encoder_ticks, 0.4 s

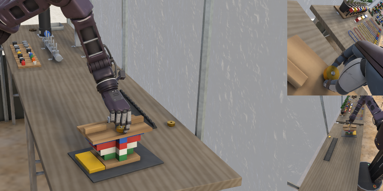R joints -29 127 -28 117 57 -48 149, 309 -510 126, 0 0 -100, 1 -100 0, 14, tips 12 21 105, 14 57 105, 5 37 53, -9 36 47, -18 35 43. Torso joints 707. Base. Camera -357 -1494 676, 57 75 -35, 80 -60 2
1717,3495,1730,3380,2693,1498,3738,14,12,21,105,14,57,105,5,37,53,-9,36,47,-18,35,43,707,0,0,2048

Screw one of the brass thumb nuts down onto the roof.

1860,3457,1558,3412,2331,1648,3640,18,14,19,104,12,59,105,5,37,53,-9,35,47,-18,35,43,707,0,0,2048
